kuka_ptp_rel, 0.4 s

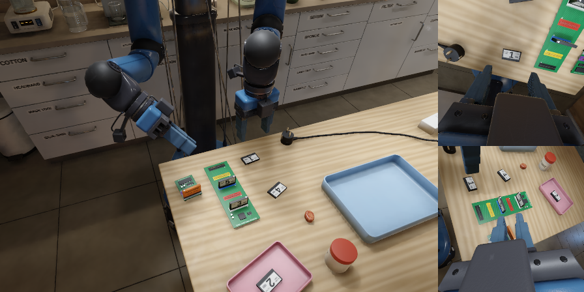R joints 27 0 112 48 -95 -99, 499 -243 1004, 49 59 -64, 87 -25 43, 18. L joints -35 24 88 0 -112 37, 481 -60 970, 0 1 -100, 4 -100 -1, 64. Torso joints 762. Camera 942 -363 1445, -65 29 -70, 41 91 0

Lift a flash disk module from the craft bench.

R: PTP_REL {A1 -0.02, A2 0.09, A3 -0.17, A4 -0.01, A5 0.05, A6 -0.03}
L: PTP_REL {A1 0.01, A2 0.09, A3 -0.12, A4 0.01, A5 0.01, A6 -0.01}
SET_torso({t1 -35.9})
